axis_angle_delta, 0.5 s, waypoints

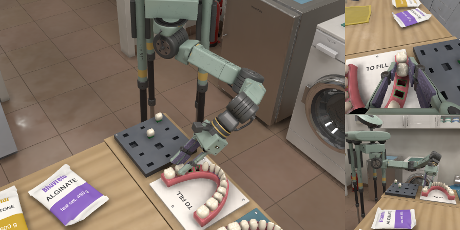R 824 81 46, 31 -66 -69, -90 -43 0, 29. Base. Camera 1604 107 933, -75 -5 -66, -8 100 1

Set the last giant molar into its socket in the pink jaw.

rotation: 0.84 0.55 0.05 0.2; gripper: 3.9
base: 0.0 0.0 0.0
